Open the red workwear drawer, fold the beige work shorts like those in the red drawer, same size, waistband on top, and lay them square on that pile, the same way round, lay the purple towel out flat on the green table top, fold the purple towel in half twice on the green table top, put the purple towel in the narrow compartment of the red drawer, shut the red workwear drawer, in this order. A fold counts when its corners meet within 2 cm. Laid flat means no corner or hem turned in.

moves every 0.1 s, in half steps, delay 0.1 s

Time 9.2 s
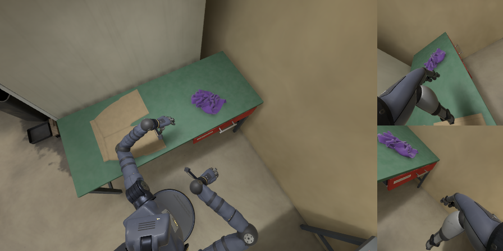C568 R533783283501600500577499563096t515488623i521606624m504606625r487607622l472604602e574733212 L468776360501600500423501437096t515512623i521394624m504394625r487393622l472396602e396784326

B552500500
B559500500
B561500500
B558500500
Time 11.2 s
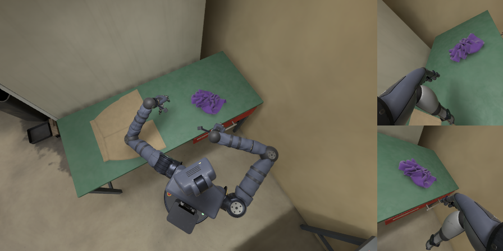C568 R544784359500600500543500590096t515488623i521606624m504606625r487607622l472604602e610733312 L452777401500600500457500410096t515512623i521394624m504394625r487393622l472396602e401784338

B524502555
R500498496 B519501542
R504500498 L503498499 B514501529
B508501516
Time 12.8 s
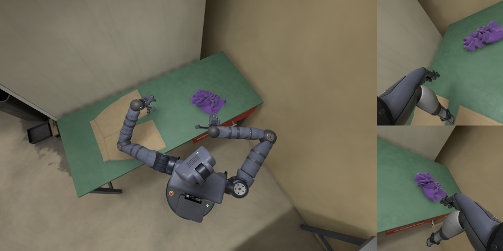C568 R545790367500600510518490598086t515499626i521599626m504601626r488601622l472601604e621738326 L435777400500600500471500404096t515512623i521394624m504394625r487393622l472396602e394784330

R577542481516480498500t500507501i500496501m500498500r500495500l500496502
R575546484517480499500t500492497i500505498m500498499r500497500l500501499
R574548488517478499500t500500499i500501498m500496500r500495500l500496502
R574550493517478499500t500500498i500498498m500495500r500495500l500495502
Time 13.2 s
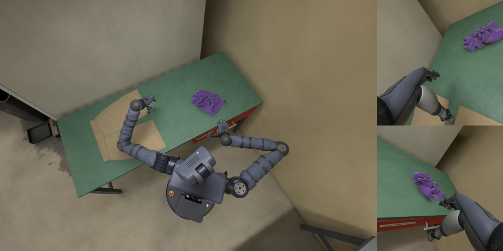C568 R561799364499598522502478598081t515500626i521596627m504596625r488596622l472599605e640747308 L435777400500600500471500404096t515512623i521394624m504394625r487393622l472396602e394784330

R572554499519478500500i500495498m500495500r500495500l501495502
R567556507519478500500i500499499m500495500r500495500l501495502
R561556513517478499500t500503500i500496500m500495500r500495500l500495502
R548548514514482500500t500504500i500495500m500495500r500496500e522548426
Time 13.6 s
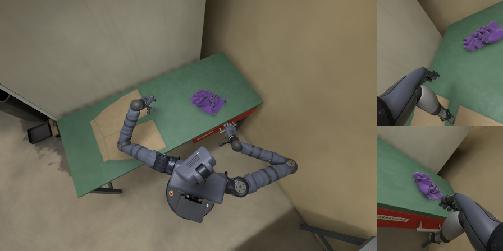C568 R575811366494594534486465593073t515502625i521591625m504590625r488589622l472592608e651758287 L435777399500600500471500404096t515512623i521394624m504394625r487393622l472396602e394784330

R532536513511488502500e513568439
R527530513508492503500t500503500e504580446
R527528513508492503500t500508500i500496500m500497500r500498500l500499500e499572450
R532534516509490504500t500502500i500498500l500498500e495566449
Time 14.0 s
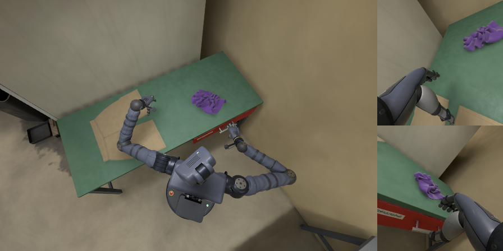C568 R582818369490591540479459589063t515508625i521586625m504586625r488587622l472589609e652773275 L435777400500600500471500404096t515512623i521394624m504394625r487393622l472396602e394784330

R537544519511488505500t500508500i500494500m500497500e491562451
R544554521514486504500t501519498i500488499m500493499r500497500l500497500e490548460
R544562524516484505500t500504500i500497500m500498500e490540472
R546568528515484507500t500508499i500496500m500496500r500496500l500497500e488538485
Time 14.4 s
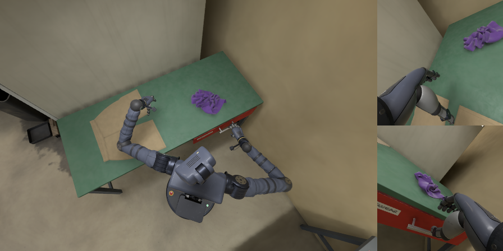C568 R590829374483587547471450582042t516521624i521576625m504580625r488584622l472585609e650783267 L435777399500600500471500404096t515512623i521394624m504394625r487393622l472396602e394784330

R545570529515482507500t499491500i500505500m500501500e487534501
R543568530514484504500t500494500i500502500m500499500r500498500l500498500
R535558527512488503500
R526544522509490504500r500499500l500499500
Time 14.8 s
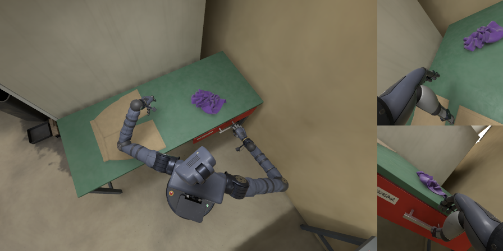C568 R599843380474581552464442573050t515514624i521580625m504580625r488581622l472583609e648788270 L435777400500600500471500404096t515512623i521394624m504394625r487393622l472396602e394784330

R516528515508492503500e498498525
R509516508
R505506503
hold
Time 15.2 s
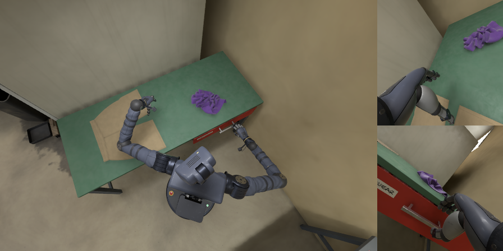C568 R601847382471579554463439569050t515514624i521579625m504580625r488580622l472582609e648788274 L435777400500600500471500404096t515512623i521394624m504394625r487393622l472396602e394784330

R500500500
hold
Rt500502500i500499500r500499500l500499500
R496502500t500501500
R490506501r500498500l500498500
R482512505t500506500i500497500m500498500
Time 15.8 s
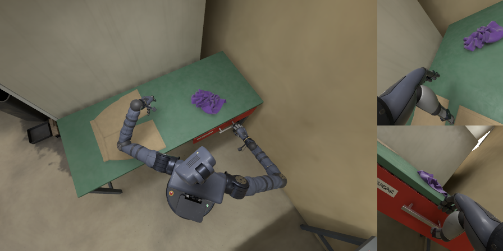C568 R601847383471579554463439570049t515515624i521579625m504580625r488580622l472581609e647789274 L435777400500600500471500404096t515512623i521394624m504394625r487393622l472396602e394784330

R477518506t500502500m500497500r500498500l500498500
R472524510t500508499i500496500r500498500
R472530513t501517497i500491499m500495499r500497500l500497500
R476532518t500504500i500498500m500499500
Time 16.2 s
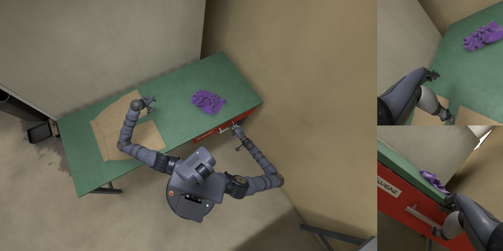C568 R596852384471579554463439570039t515521624i521575625m504577625r488577622l472579609e644795276 L435777400500600500471500404096t515512623i521394624m504394625r487393622l472396602e394784330

R480534520t500507499i500495499m500496500r500497500l500497500
R485532523t499491502i500502501m500499501
R488532523t499494501m500501501r500498500
R489530521m500499500
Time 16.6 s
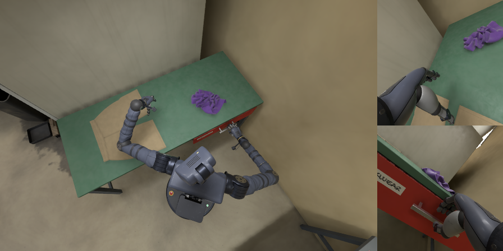C568 R592859389471579554463439570032t515525624i521571625m504573625r488574622l472576609e640801282 L435777400500600500471500404096t515512623i521394624m504394625r487393622l472396602e394784330

R491526518i501500500l501499500
R493518510i500499500
R496510507l500499500
hold
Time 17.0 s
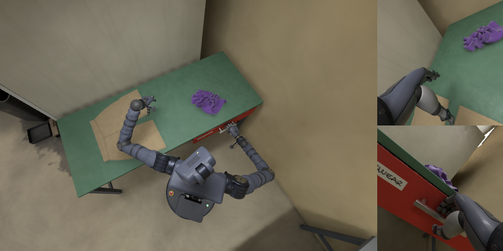C568 R590864392471579554463439570035t515522624i521572626m504572625r488573622l473575609e637803285 L435777400500600500471500404096t515512623i521394624m504394625r487393622l472396602e394784330

R500502500
hold
hold
Rt500505500i500494500m500496500r500495500l500495500
hold
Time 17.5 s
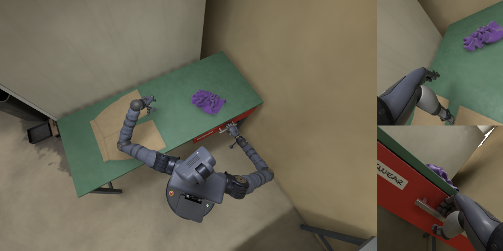C568 R590864392471579554463439570033t515523624i521570626m504571625r488572622l472573609e637804285 L435777400500600500471500404096t515512623i521394624m504394625r487393622l472396602e394784330

Rt500505500i500493499m500496500r500495500l500495500
Rt500504500i500493499m500496500r500495500l500495500
Rt500504500m500496500r500495500l500495500
Rt500504500i500496500m500496500r500495500l501495500
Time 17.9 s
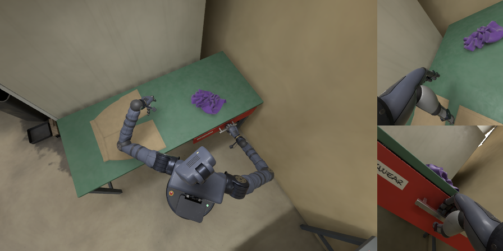C568 R590864392471579554463439570019t515529624i521561625m504565625r488565622l472566609e637804285 L435777400500600500471500404096t515512623i521394624m504394625r487393622l472396602e394784330

Rt500504500i500497500m500496500r500495500l501495500
Rt500504500i500497500m500496500r500495500l500495500
Rt500504500i500496500m500496500r500495500l500495500
Rt500505500i500496500m500496500r500495500l500495500
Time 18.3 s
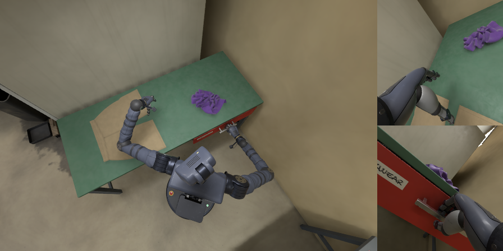C568 R590864392471579554463439570010t515534624i521557625m504560625r488558622l472560609e637804285 L435777400500600500471500404096t515512623i521394624m504394625r487393622l472396602e394784330

Rt500505500i500496500m500495500r500495500l501500500
Rt500505500i500496500m500495500r500495500l500501500
Rt500499500i500496500m500495500r500496500
Ri500498500m500495500
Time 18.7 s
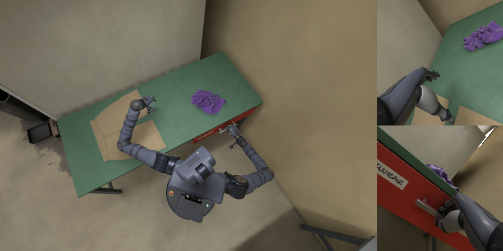C568 R590864392471579554462439570002t515536625i521554626m504554625r488553622l472561610e637804285 L435777400500600500471500404096t515512623i521394624m504394625r487393622l472396602e394784330

Rt501512496i500495498m500499499r500496500l500498499
Rt503529488i499487494m500496497r500497500
Rt505540478i498480489m500493495r501493497l501497499
Rt506540476i498479488m500492495r501491495
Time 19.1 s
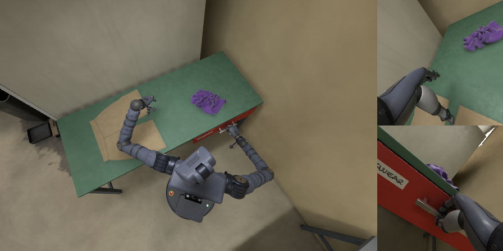C568 R590865392471579554462439570000t515542623i521551624m504550623r488551623l472561609e636804285 L435777400500600500471500404096t515512623i521394624m504394625r487393622l472396602e394784330

Rt506537478i498479489m501494497l501496499
R500492500502500501500t506535479l501496499
Rr502493497
hold
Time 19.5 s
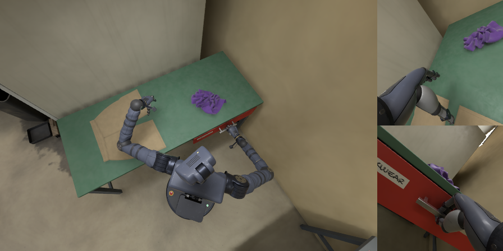C568 R590865392471579554462439569000t515543622i521551624m505548622r487549621l472560609e636804285 L435777400500600500471500404096t515512623i521394624m504394625r487393622l472396602e394784330

hold
R501490498t506537477r501495497l501498500
R502490497
R503490495
R507490490l500497499
R510490485
R512490477
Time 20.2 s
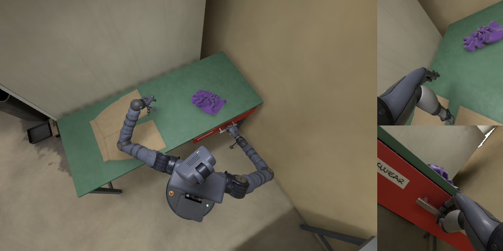C568 R590865391471579554462438569000t515543622i521551624m505548622r487549621l472560609e637804284 L435777400500600500471500404096t515512623i521394624m504394625r487393622l472396602e394783330

R516490472
R519490467
R520490465
R521490461
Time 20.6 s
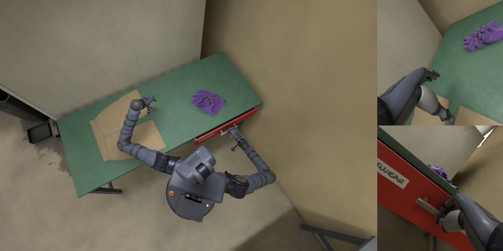C568 R593865386471579554462438569000t515543622i521551624m505548622r487549621l472560609e639802279 L435777400500600500471500404096t515512623i521394624m504394625r487393622l472396602e394783330

R522490459
R523490458
R523490458
R522490459
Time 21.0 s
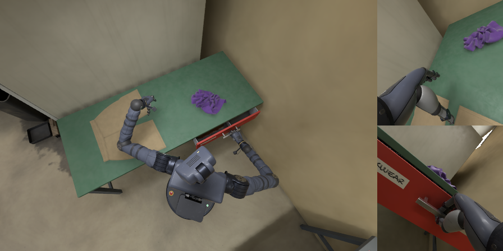C568 R597865378471579554462438569000t515543622i521551624m505548622r487549621l472560609e642800273 L435777400500600500471500404096t515512623i521394624m504394625r487393622l472396602e394784330

R522490459
R522490459
R522490459
R523490458
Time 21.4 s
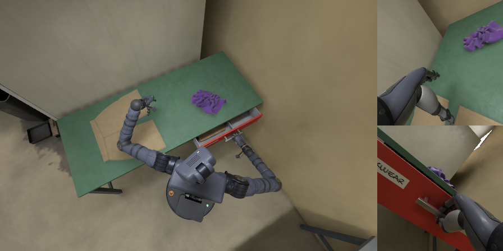C568 R601865371471579554462438569000t515543622i521551624m505548622r487549621l472560609e644797267 L435777400500600500471500404096t515512623i521394624m504394625r487393622l472396602e394784330

R523492458
R520492458
R520492458
R521492456
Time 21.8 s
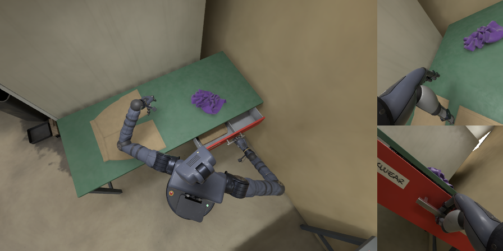C568 R606865363471579554462438569000t515543622i521551624m505548622r487549621l472560609e646794261 L435777400500600500471500404096t515512623i521394624m504394625r487393622l472396602e394784330

R521492456
R520492458
R520492458
R520492458
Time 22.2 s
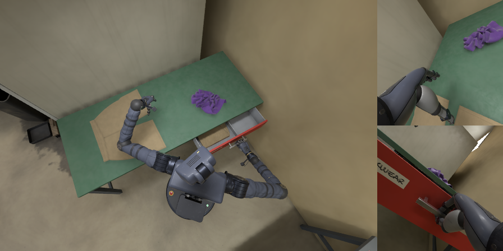C568 R610865355471579554462438569000t515543622i521551624m505548622r487549621l472560609e647790256 L435777400500600500471500404096t515512623i521394624m504394625r487393622l472396602e394784330

R521492456
R521492456
R521492456
R520492458
